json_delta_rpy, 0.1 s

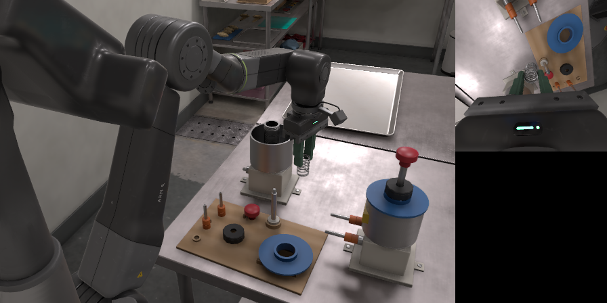R 328 -497 212, 0 0 -100, -44 90 0, 28. Base. Camera -424 -85 791, 80 -24 -55, -31 -95 -4

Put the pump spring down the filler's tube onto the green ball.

{"arm": {"position": {"x": 21.0, "y": 1.0, "z": 10.4}, "grip": 0.23}}
